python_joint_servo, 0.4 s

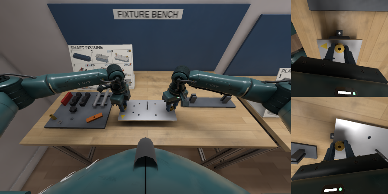R joints 78 37 -87 102 -101 87 -138, 450 -139 59, 1 0 -100, -39 92 -1, 29. L joints 80 34 -90 100 -99 86 143, 455 118 61, 0 0 -100, 97 -23 0, 29. Torso joints 428. Base. Head 0 46. Camera 110 0 493, 70 0 -72, 0 -100 0
right.servo_j([1.356, 0.650, -1.524, 1.780, -1.764, 1.523, -2.413])
right.gripper.move(0.029)
left.servo_j([1.403, 0.588, -1.575, 1.737, -1.728, 1.495, 2.493])
left.gripper.move(0.029)
torso.move(0.428)
base.move(0.000, 0.000, 0.000)
head.move(0.000, 0.799)

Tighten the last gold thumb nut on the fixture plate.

right.servo_j([1.309, 0.647, -1.467, 1.777, -1.789, 1.556, -1.475])
right.gripper.move(0.000)
left.servo_j([1.426, 0.585, -1.611, 1.733, -1.712, 1.469, 1.538])
left.gripper.move(0.000)
head.move(0.002, 0.797)
